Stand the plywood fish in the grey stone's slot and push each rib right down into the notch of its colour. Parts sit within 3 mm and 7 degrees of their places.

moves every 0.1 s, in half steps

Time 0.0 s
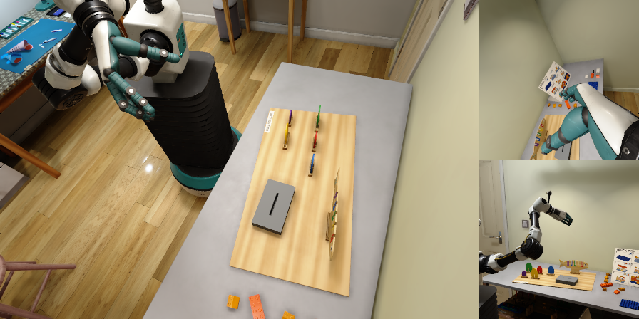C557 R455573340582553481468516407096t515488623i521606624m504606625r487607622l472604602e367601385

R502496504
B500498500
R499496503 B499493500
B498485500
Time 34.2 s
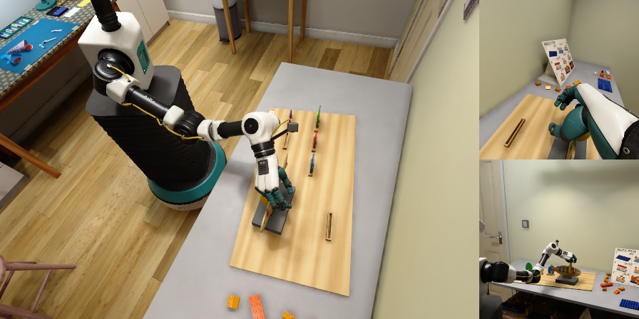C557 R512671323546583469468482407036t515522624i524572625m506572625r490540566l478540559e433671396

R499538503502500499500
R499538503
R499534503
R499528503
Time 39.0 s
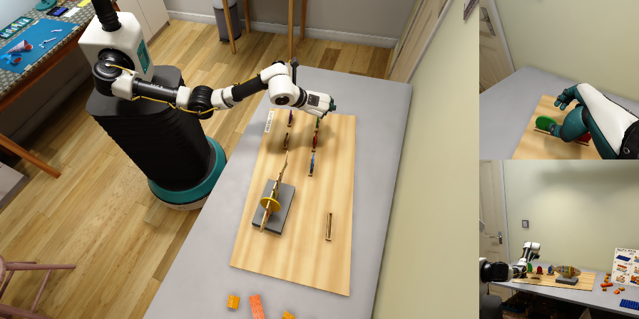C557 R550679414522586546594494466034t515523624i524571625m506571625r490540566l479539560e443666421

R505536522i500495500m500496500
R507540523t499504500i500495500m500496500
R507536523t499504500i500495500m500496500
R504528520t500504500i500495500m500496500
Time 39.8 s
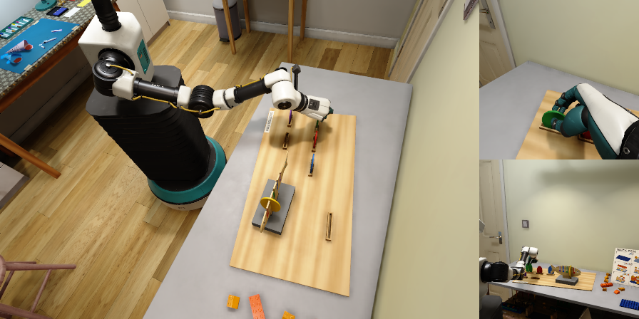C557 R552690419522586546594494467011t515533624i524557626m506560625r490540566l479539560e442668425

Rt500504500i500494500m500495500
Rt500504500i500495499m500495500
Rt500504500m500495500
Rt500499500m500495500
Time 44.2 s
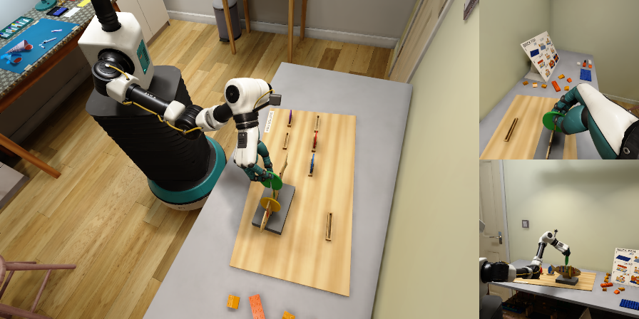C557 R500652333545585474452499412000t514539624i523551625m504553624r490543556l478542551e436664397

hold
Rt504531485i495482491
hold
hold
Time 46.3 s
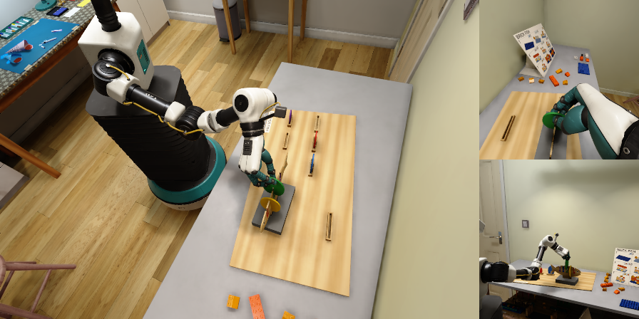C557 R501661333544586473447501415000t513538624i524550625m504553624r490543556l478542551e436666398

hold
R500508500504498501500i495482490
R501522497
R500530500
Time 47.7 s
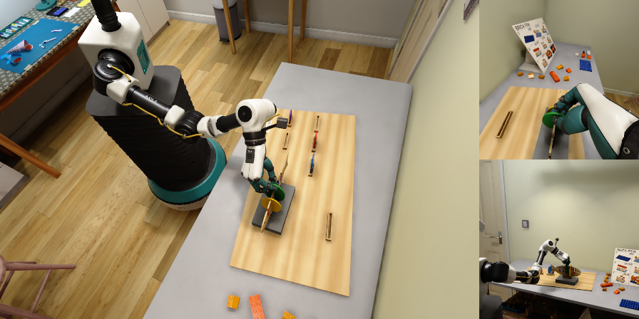C557 R502670333543586474447501415000t513538624i524550625m504553624r490543556l478542551e433672398

Rt500498500i500502500m499502500
Rt500497500i501505500m499504500
Rt500491500i501513500m500511500r500499502l500499501
R501494502t501483500i501520500m501518501r500498505l501497503
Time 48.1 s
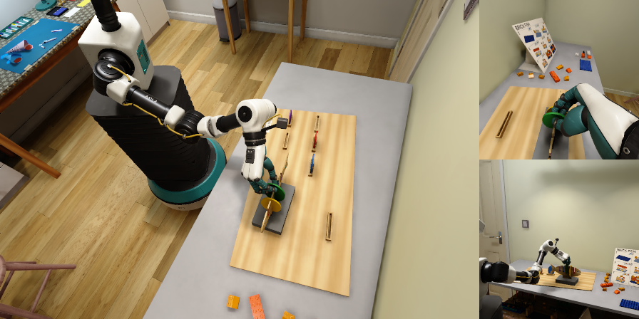C557 R502671333543586474447501415010t513533624i525556625m504558624r490543557l478542551e433672398

R510490499494494502500t501488500i500516500m502514501r500499504l500499504
R522484497489488504500i499509500r501497504l500499503
R537484497484480503500t501500500r500498504
R545486496480474504500m501500500l500500503
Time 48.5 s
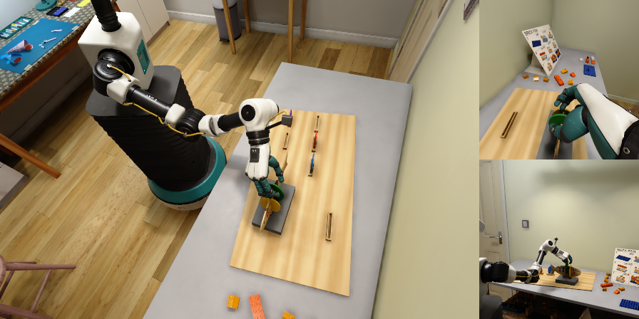C557 R505669332543586472452496412036t514521624i524572625m506572625r490540562l478540555e435670399

R545494496480474504500r500500502
R537502497482480504500r500500502l501501503
R521516500490488501500l501500502
R507528502r500501501
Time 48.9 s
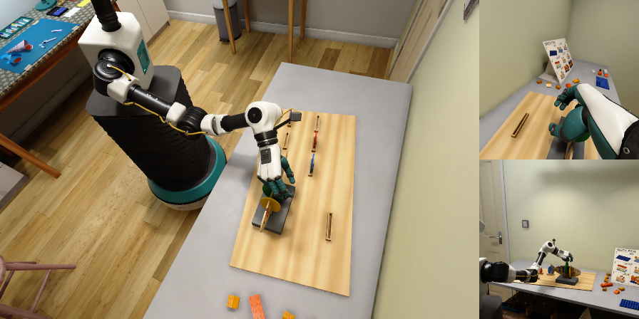C557 R514670331545584469468483407036t515522624i524572625m506572625r490539565l479540559e435670401

R499534503r500501501
R499536503500500500500l500499501
R499536503
R501532502
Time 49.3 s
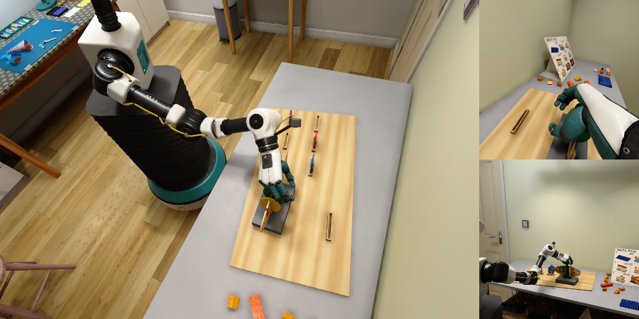C557 R515676331545583469468482407036t515522624i524572625m506572625r490540566l479539560e434673401

R499520503
R499514503l501500500
hold
hold
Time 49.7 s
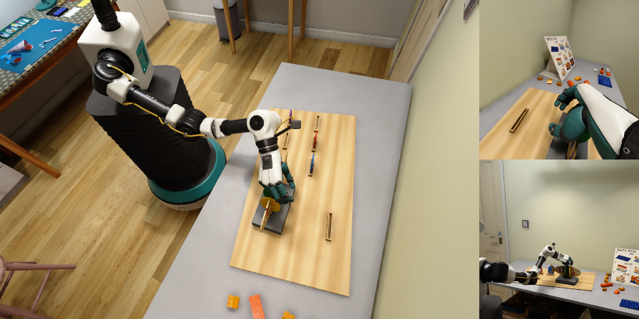C557 R514678331545584468468482407036t515522624i524572625m506572625r490540566l479539559e434673401

R499498503499500498500
R497480503500500500500r500500501
R497450511499496498500
R497428524499490498500
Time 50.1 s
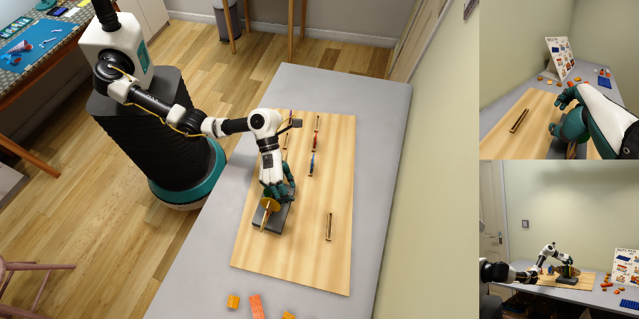C557 R515674331544584469470482407035t515522624i524572625m506572625r490540566l479539560e434672401

R499446549500478500500
R500478565503468501500
R502502573503462501500
R504506572503462501500
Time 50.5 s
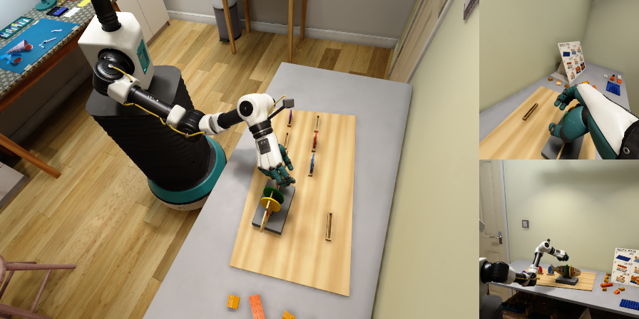C557 R515668341548585477485482403035t515522624i524572625m506572625r490540566l479539560e432677403

R505506574503462501500
R505506576503460503500
R505506574503460503500
R505506574505462503500
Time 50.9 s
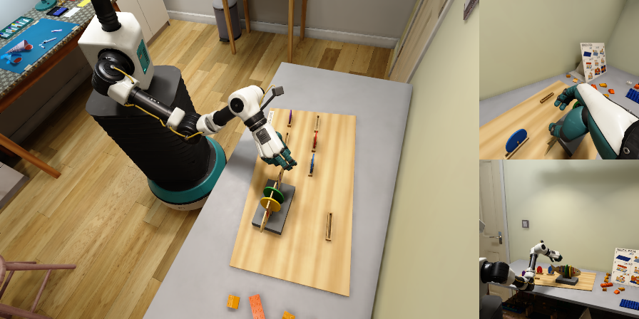C557 R517671358551586494516484403035t515522624i524572625m506572625r490540566l479539560e429684407

R505506574504462501500
R505506574503462501500
R505508576503462501500
R507508575503460503500
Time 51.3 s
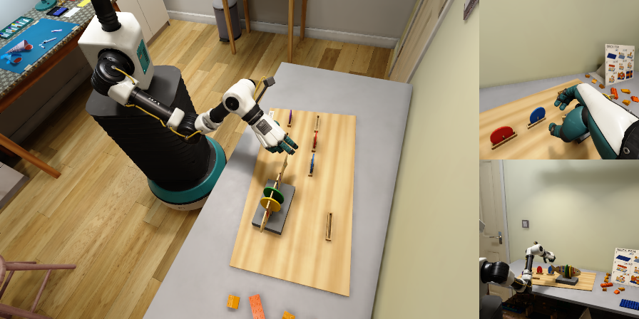C557 R518673373549586510541487410035t515522624i524572625m506572625r490540566l479539560e427688411

R507510575503460503500
R507510573503462503500
R507512575504462501500
R508512577504462501500
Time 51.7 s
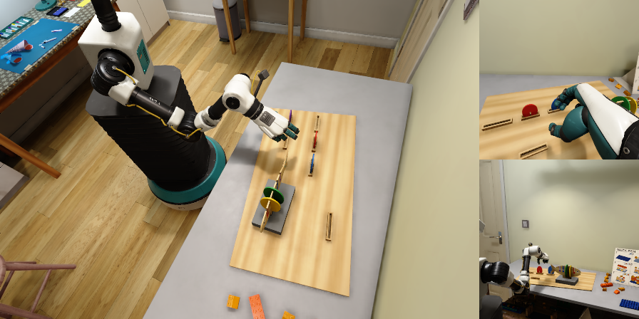C557 R520676389543587524564490424035t515522624i524572625m506572625r490540566l479539560e426690415

R508518577503462501500
R508522579503462503500
R511528580503462503500
R511532580503462503500
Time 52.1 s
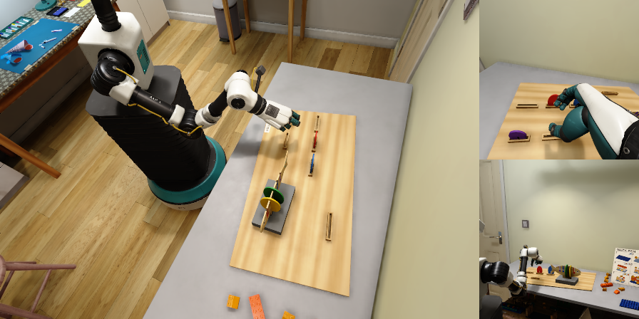C557 R521680405533587536582492443035t515522624i524572625m506572625r490540566l479539560e426692420

R510534577503464501500
R509530567503470501500
R506524551503478501500
R503516537502484499500
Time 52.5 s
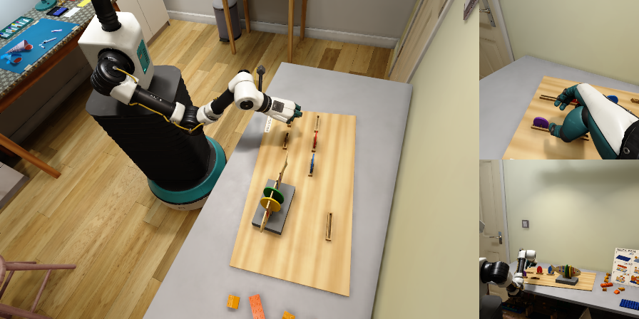C557 R523687419523587544592494462035t515522624i524572625m506572625r490540566l479539560e426693425

R502506518
hold
R498496501500500500500
hold
hold
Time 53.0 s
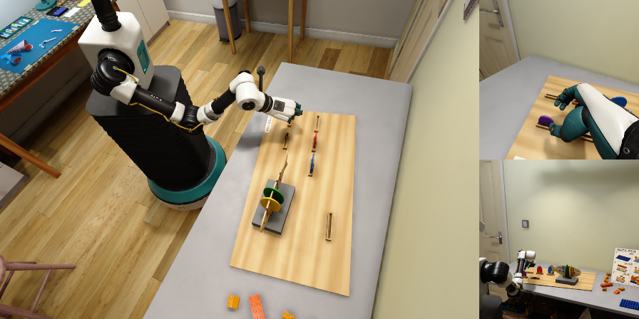C557 R523689421522586545594494466035t515522624i524572625m506572625r490540566l479539560e425693425

R499496503
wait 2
R501508508t500505500i500496500m500495500
R503520516
R505534523501498502500i500496500m500495500
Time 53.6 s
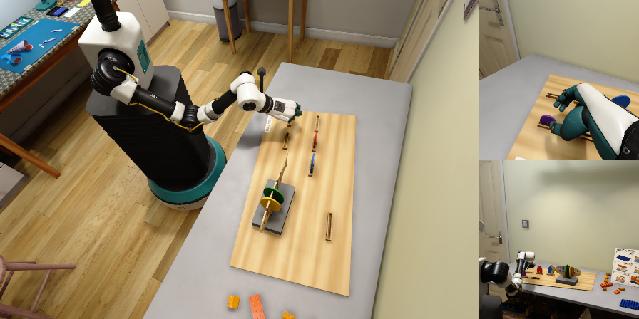C557 R524692423522586545594494466027t515526624i524569625m506567625r490540566l479539560e425694427

R508538525t500504500i500496500m500495500
R507534523i500496500m500495500
R505524517t500504500i500496500m500494500
R501512510t500504500i500496500m500494500
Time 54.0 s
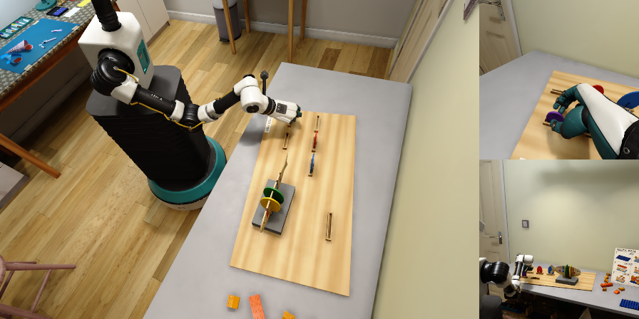C557 R526699427521586546594495466018t515530624i524564625m506561626r490540566l479539560e424695430

Rt500504500i500496500m500494500
Rt500504500i500495500m500494500
Rt500504500i500495500m500494500
Rt500504500i500495500m500494499
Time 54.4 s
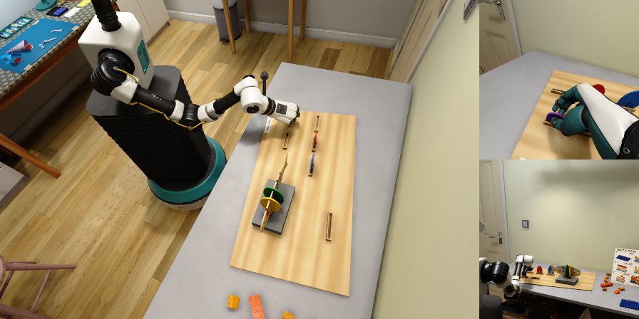C557 R526699427521586546594495466007t515534624i524559625m506554626r490540566l479539560e423696430

Rt500504500i500495500
Rt499500500i500495500m500499499
Rt500499500i500495500
Rt500505498i499499499m500497498r500500499
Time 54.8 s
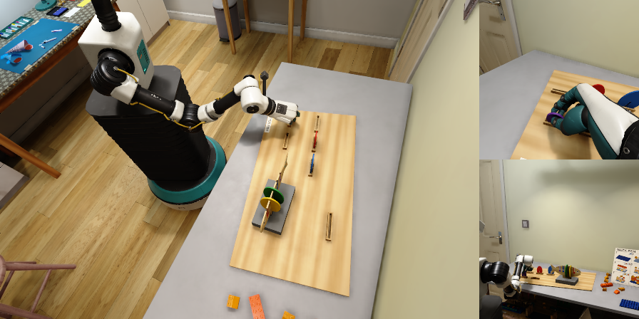C557 R526699427521586546594495466003t515534625i524552626m507553625r490540566l479539560e423696430

Rt501510497i499499498m499495498r500500497l500500498
Rt501513496i499498498m499493497l500500497
Ri499497499r500500497
Rt501510497i499496499r500500497l501500497
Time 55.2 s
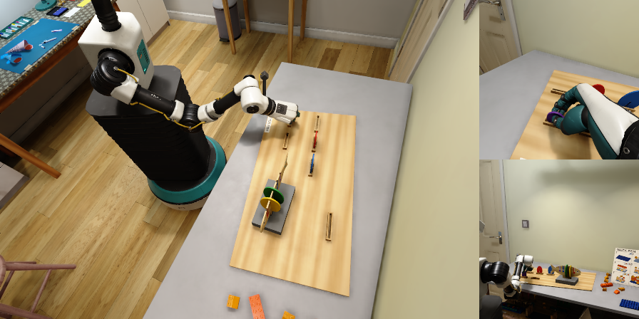C557 R526699427521586546594495466000t515538624i523553625m506553626r490540563l479539557e423696430

R499488503t502515495i498493497m499490495r500500497
R499474503t502518493m499489494r500500497l501501498
R498454501i499493497m499489494r500500497l500500498
R496440499500502500500l500500498
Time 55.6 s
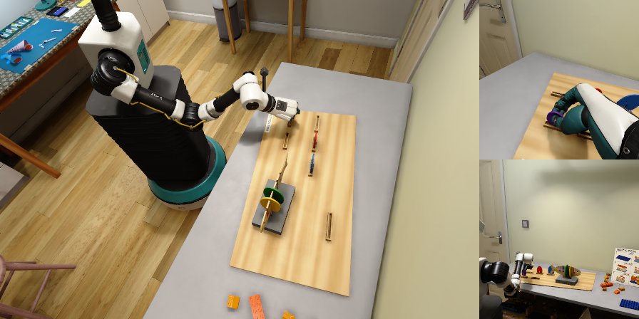C557 R526693426521586546594495466000t515538624i523552624m506552625r490540559l479539554e425694430

R494428489499510498500r500501498l500500498
R489422472497520497500
R484424457495530497500
R481438447495536497500r499501499l500501499
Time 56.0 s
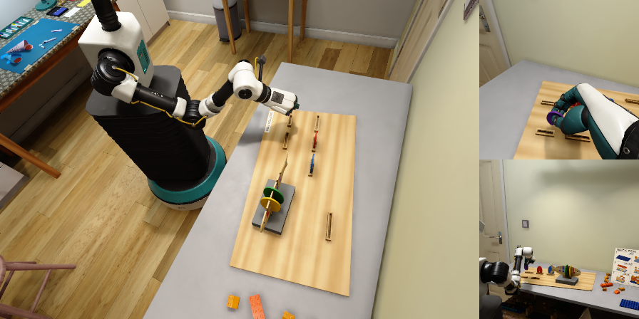C557 R524679420529587540587493452000t516538624i524552624m506552625r490541558l479540552e428690430

R482450445495538497500
R482456445495540497500
R483456447495540497500r500501499l500501499
R481456447494540495500
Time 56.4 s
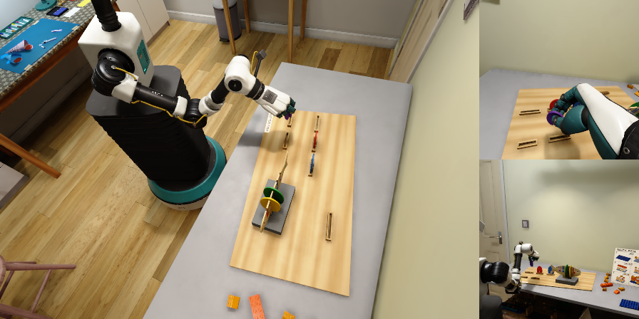C557 R521670407541587528571489430000t516538624i524552624m506552625r490542557l478541551e430689430

R481458447494538495500
R482460445494540495500
R482464445495540497500
R483468447495540497500
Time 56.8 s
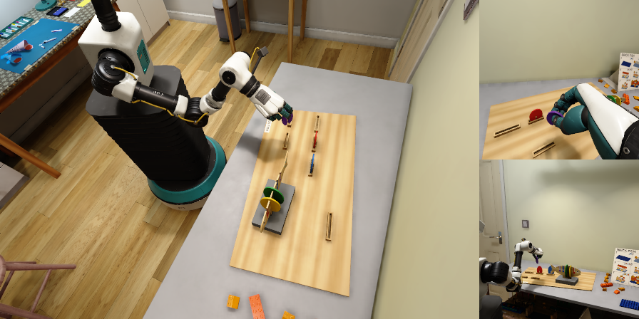C557 R518663395549586512548485414000t516538624i524552624m506552625r490542556l478541551e432686429

R483472447495538497500
R485476446494538495500
R485478446494540495500
R483482447495540497500
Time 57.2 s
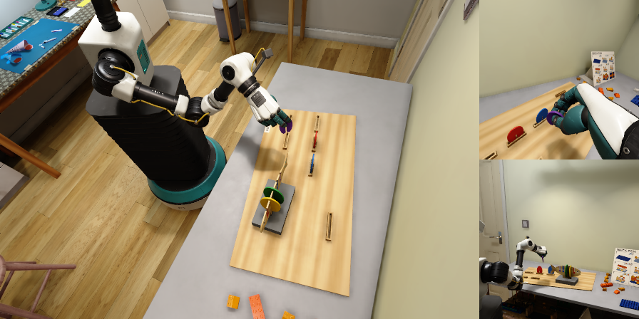C557 R516659384552585497526481405000t516538624i524552624m506552625r490542556l478541551e434683426

R484486449495540497500
R485488446495540497500
R485492446494538495500
R485494446494538495500
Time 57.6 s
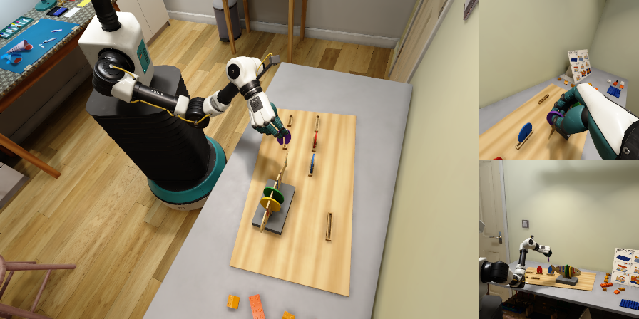C557 R512658371550584479496478403000t516538624i524552624m506552625r490542556l478541551e435681423

R486496448494538495500
R485496446495540497500
R486498448495538497500
R486500448495538497500
